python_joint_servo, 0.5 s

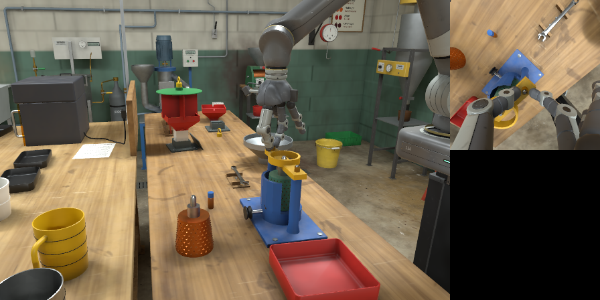R joints 18 17 -8 112 -13 60 105, 499 -201 203, 0 0 -100, -85 -52 0, 15, tips 0 -20 176, 30 124 157, 0 18 178, -30 125 157. Torso joints 813. Camera 982 648 486, -35 -89 -30, -93 37 0
arm.servo_j([0.308, 0.303, -0.143, 1.952, -0.220, 1.041, 1.835])
arm.gripper.move(0.015)
arm.move_thumb(0.000, -0.020, 0.176)
arm.move_index(0.030, 0.124, 0.157)
arm.move_middle(0.000, 0.018, 0.178)
arm.move_ring(-0.030, 0.125, 0.157)
torso.move(0.813)

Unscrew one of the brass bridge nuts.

arm.servo_j([0.296, 0.309, -0.155, 1.953, -0.216, 1.033, 1.899])
arm.gripper.move(0.000)
arm.move_thumb(0.000, -0.013, 0.174)
arm.move_index(0.030, 0.122, 0.159)
arm.move_middle(0.000, 0.010, 0.176)
arm.move_ring(-0.030, 0.123, 0.159)
